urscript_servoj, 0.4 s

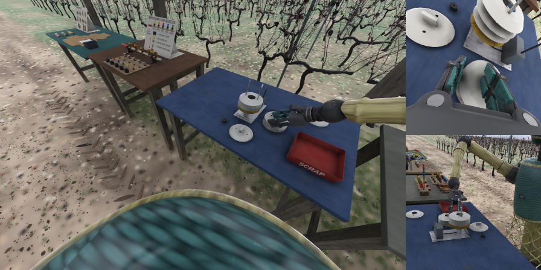R joints 132 40 30 114 -17 -12 102, 748 -110 74, 33 65 -69, 95 -23 23, 43. Torso joints 513. Base. Camera 121 30 558, 60 26 -76, 40 -92 0
servoj([2.3013, 0.6925, 0.5289, 1.9959, -0.3013, -0.2042, 1.7827])
rq_move(158)
set_torso([0.513])
set_base([0.000, 0.000, 0.0000])

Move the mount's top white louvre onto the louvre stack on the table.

servoj([2.2983, 0.6928, 0.5273, 1.9972, -0.3027, -0.2004, 1.7810])
rq_move(171)
set_base([0.000, 0.000, 0.0005])
